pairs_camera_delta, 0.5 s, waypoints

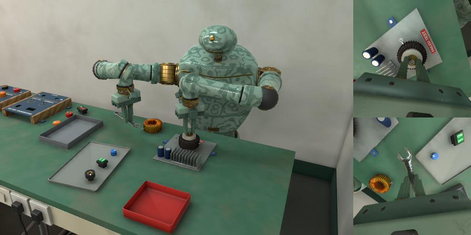R -203 6 1233, 0 89 45, -74 30 -60, 13. L 53 55 1237, -1 89 46, 95 -14 29, 20. Base. Camera 694, 0 -89 -45

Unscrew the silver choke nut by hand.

R: position x=+0 y=+0 z=+0 grip=-13 | L: position x=+0 y=-1 z=+0 rotation rx=-0.5 ry=+53.7 rz=+27.9 | base forward=+0 left=+0 turn_left=+0.0
